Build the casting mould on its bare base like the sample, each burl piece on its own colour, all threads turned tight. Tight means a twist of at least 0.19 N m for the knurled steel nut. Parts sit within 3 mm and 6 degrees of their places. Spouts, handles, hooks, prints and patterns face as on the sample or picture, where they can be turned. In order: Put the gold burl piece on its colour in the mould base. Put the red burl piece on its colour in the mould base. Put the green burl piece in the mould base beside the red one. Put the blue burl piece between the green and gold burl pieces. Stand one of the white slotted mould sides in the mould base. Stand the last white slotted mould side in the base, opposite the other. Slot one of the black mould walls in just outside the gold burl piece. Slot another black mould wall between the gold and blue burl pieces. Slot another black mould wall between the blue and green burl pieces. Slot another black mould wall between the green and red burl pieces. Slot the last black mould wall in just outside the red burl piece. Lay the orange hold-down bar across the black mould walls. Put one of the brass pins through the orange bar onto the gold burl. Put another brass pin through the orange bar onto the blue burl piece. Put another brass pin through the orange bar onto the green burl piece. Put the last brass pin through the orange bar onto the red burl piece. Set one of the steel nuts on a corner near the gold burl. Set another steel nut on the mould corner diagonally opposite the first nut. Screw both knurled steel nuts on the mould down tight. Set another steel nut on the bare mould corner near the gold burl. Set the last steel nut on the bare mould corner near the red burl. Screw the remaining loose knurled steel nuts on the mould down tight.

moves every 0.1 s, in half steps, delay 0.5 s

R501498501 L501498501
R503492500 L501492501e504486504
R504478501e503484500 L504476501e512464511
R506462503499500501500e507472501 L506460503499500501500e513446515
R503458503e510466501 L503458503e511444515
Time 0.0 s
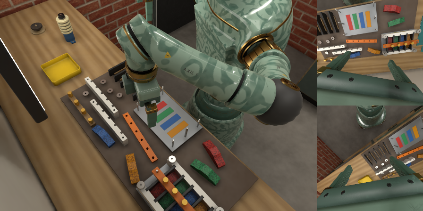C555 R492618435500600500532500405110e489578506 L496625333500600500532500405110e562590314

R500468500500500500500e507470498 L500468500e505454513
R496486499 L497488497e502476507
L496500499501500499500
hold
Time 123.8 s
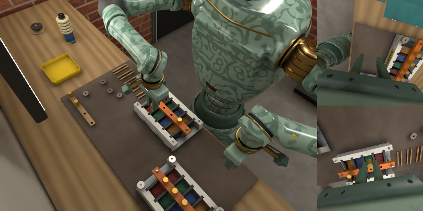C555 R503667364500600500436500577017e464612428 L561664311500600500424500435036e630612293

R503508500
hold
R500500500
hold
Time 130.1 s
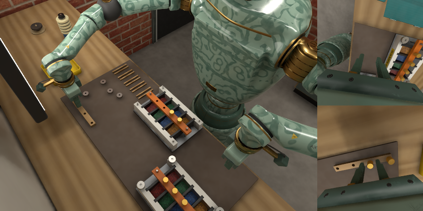C555 R422688382501600499436501577033e459621444 L561664311500600500424500435036e630612293

R502474501
R504454501
R511438499
R541440495
R573452488
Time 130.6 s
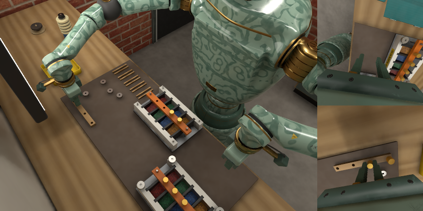C555 R422688382500600498436501577017e459621444 L561664311500600500424500435036e630612293

R595470487
R607482486
R609486485
R612488485
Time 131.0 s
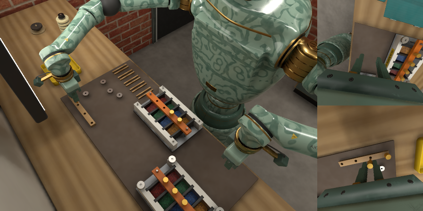C555 R423679382500600498436501577017e458617446 L561664311500600500424500435036e630612293

R612488485
R611488484
R611486484
R611486484e506508465
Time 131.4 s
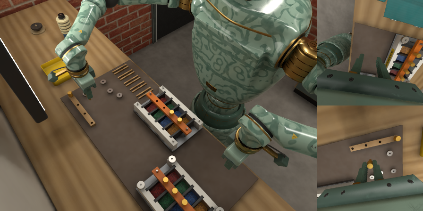C555 R441672379499600498436501577017e457612451 L561664311500600500424500435036e630612293

R611486484e508506460
R609488485
R609488485
R607488486
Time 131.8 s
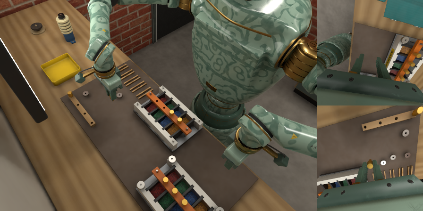C555 R464670376499600499436500577017e458611449 L561664311500600500424500435036e630612293

R595492487
R577500489
R551512493
R527518496
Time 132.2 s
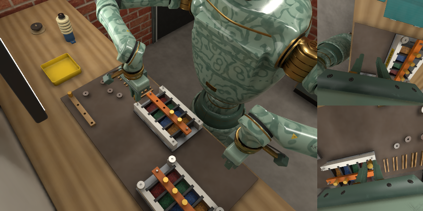C555 R487667373499600499436501577017e460612441 L561664311500600500424500435036e630612293

R510516501
R502510501
hold
hold
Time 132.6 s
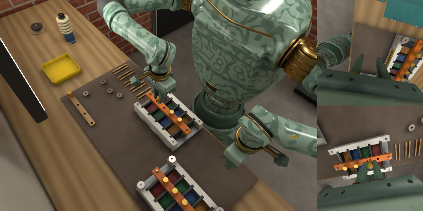C555 R507666370499600499436500577017e464612429 L561664310500600500424500435036e630612293

hold
R502506501
R502512501
R500514500
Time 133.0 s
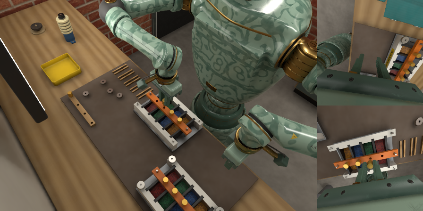C555 R511669370500600499436501577017e465615427 L561664311500600500424500435036e630612293

R500514500
R500516500
R502518501
R502518501
R502514501
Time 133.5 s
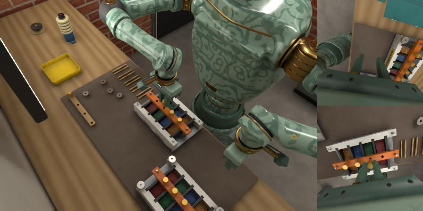C555 R511671370500600499436501577017e465616427 L561664311500600500424500435036e630612293

R500508500
hold
hold
R499500502500500500513
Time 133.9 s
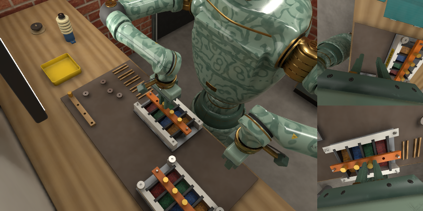C555 R511674370500600499436501577017e465618427 L561664311500600500424500435036e630612293

hold
hold
hold
R502494501
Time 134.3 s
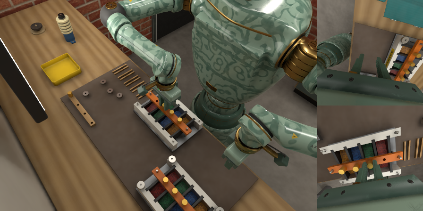C555 R511676370500600499436501577017e465619427 L561664311500600500424500435036e630612293

R502484501
R497468500
R490450502
R468450510
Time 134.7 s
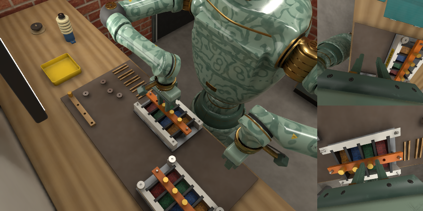C555 R510676370500600499436501577030e465619427 L561664311500600500424500435036e630612293

R436472517
R411494521
R400508525
R400514525
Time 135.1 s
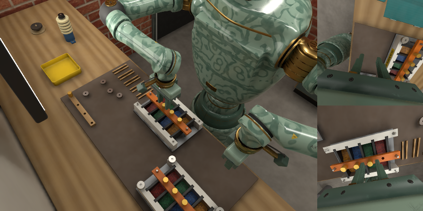C555 R510672370500600499436501577030e465617427 L561664311500600500424500435036e630612293

R400516525
R400514525
R400514525
R400514525
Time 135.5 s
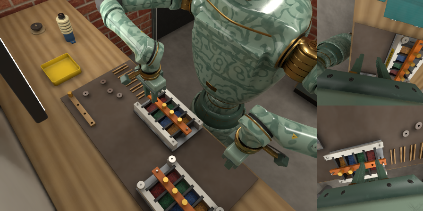C555 R495667373500600499436501577030e461612436 L561664311500600500424500435036e630612293

R400514525
R400514525
R398514524
R398514524
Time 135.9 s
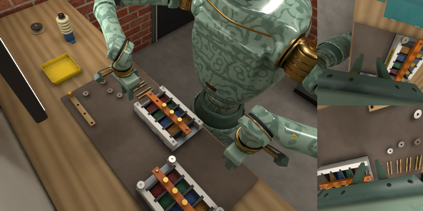C555 R474670378500600499436501577030e458613449 L561664311500600500424500435036e630612293

R400514525
R401514524
R401514524
R408514522
